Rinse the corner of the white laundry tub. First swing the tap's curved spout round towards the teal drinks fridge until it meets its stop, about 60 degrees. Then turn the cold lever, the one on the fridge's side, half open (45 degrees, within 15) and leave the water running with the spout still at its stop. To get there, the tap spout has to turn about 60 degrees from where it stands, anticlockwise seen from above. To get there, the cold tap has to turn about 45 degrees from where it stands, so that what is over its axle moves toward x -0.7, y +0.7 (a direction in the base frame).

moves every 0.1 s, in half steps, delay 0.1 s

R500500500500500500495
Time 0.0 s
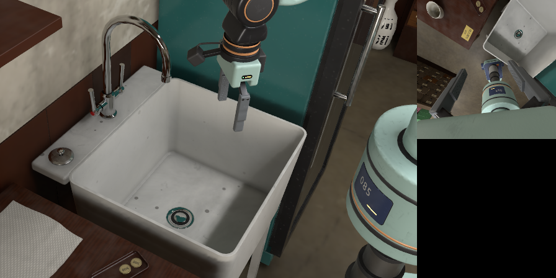C541 R529658449500600500469500595080e614576483

R494508513500502502500
R486520533499506506490
R474538561500512512500
R462554586499518518484
R453566604500520522500
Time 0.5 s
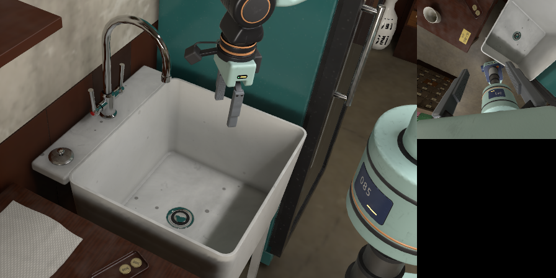C541 R526661455496600500473499596066e614576484

R450572610500522524495
R449572615500522524500
R449572615500522524495
R447572615500522524500
R447572615501522526494
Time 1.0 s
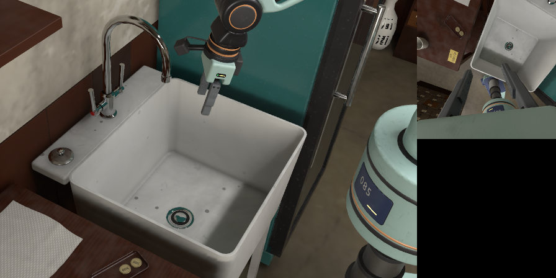C541 R515677478479598502489496599054e612577490

R445572615501524526500
R445570615501524526497
R443570616500524524500
R443570614500522524500
R441570614500522524500
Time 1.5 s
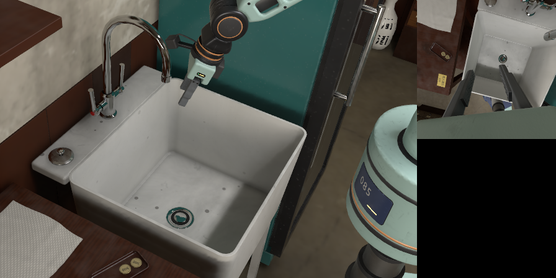C541 R503691501464593506506496600045e604582495

R441570614501522526500
R439570612501522526500
R439568612501522526500
R441562602500520522500
R450550584499518518500
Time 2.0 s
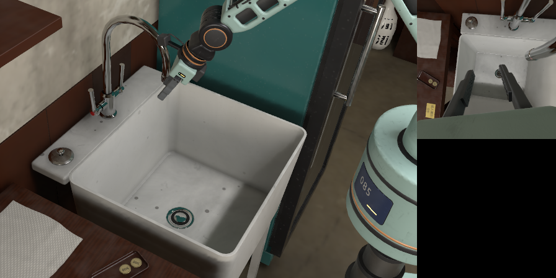C541 R492703520452587512520498598045e594589500

R464534559500512514500
R479518532
hold
R497502505500502502500
hold
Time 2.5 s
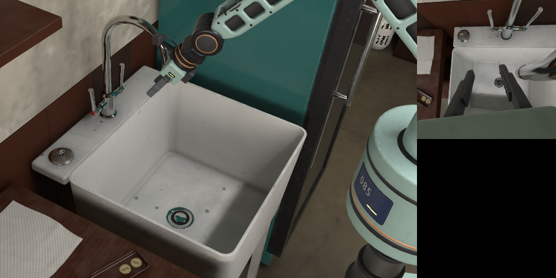C541 R487709530446583515526500596045e588596505

hold
R502498502
R506494513
R515492530
R522492543500498500500
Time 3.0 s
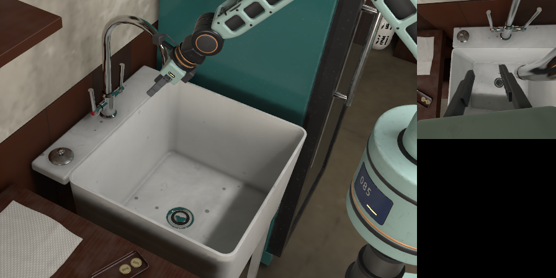C541 R487709531446583515527500596045e588596506

R528494554500496500500
R531498570500494500500
R533500585500492500500
R530500598498490500500
R524498603498488500500
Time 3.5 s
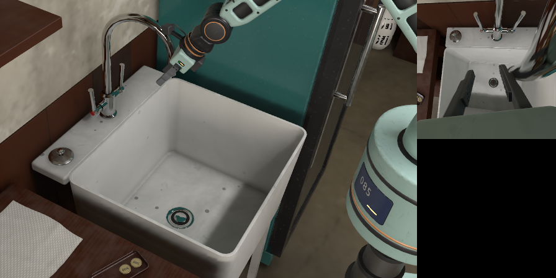C541 R492708543446583514524499597045e592595516

R515498607500488500500
R505498607500488500500
R494498607500488500500
R486498606500490500500
R481498597500490502500
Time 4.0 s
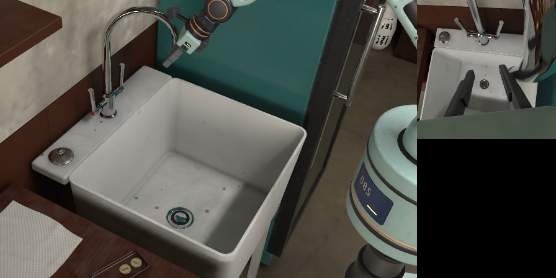C541 R493708564445583509516500599045e598599537

R478498585500492502500
R479498567500492502500
R481498552
R482500538500496500500
R486500527
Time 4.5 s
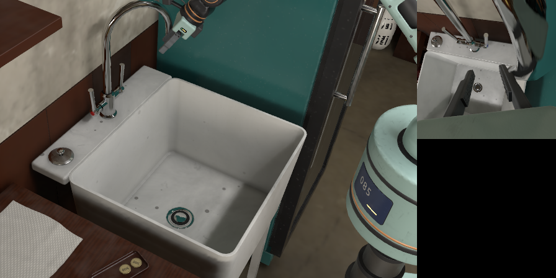C541 R489708579444583506510500599045e599609551

R491500518
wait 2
R499498506
R499498506
hold
R496500503
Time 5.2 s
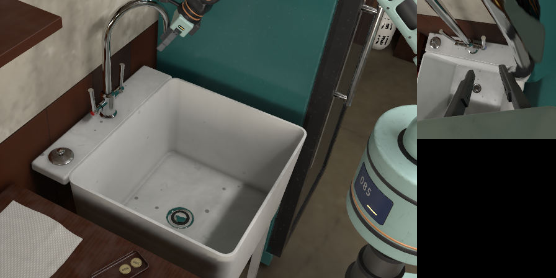C541 R488708580444583506510500600044e599610552

R490506488501508504500
R476518470502516510500
R453542466505528515500
R432566469505538519500
R416582495508544521500
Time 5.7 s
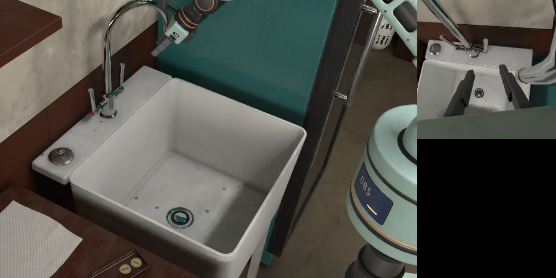C541 R482714576440579514522499598045e591611544

R409590516508544523500
R406590531508538521500
R409588538507530519500
R417582537
R431572533
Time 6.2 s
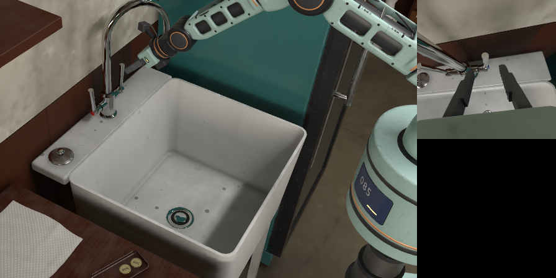C541 R464732581437571532545500589045e571633529

R446556526
R461542519
R476526512
hold
hold
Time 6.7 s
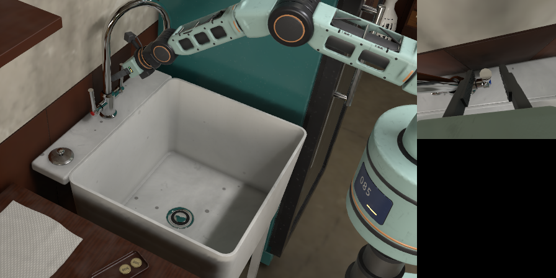C541 R456740585436570533546500589045e568649530

R500500502500502500464
hold
hold
R502500500500500500500
hold
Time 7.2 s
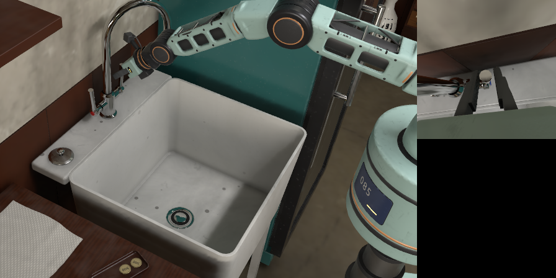C541 R456740585437570533547500588015e567649530

hold
hold
hold
R506498499507500505500
R510496498513500514500
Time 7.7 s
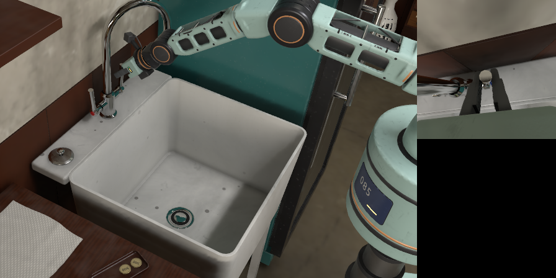C541 R456740585435569532546502589015e568649531

R515494495516500524500
R521494492522500531500
R525496490524502534500
R528498487524502534500
R528502487524500534500
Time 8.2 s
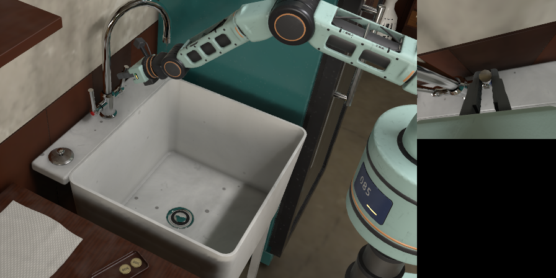C541 R458739584423551539546502589015e567646528

R530506487524500534500
R530508487524500534500
R528512487524502532500
R527514489521502527500
R523514490518502521500
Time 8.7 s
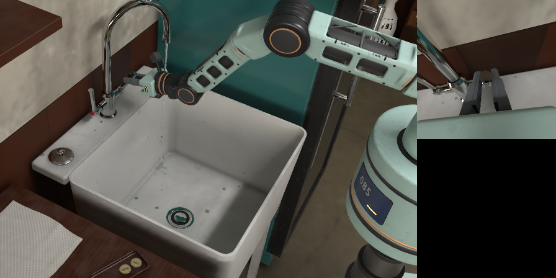C541 R462739581413520544545503589015e564653523

hold
hold
hold
hold
R510510498
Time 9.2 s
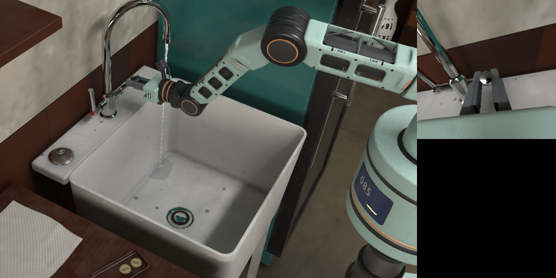C541 R463739581411512544545502589015e564657522

hold
R510510498503504493530
hold
hold
hold
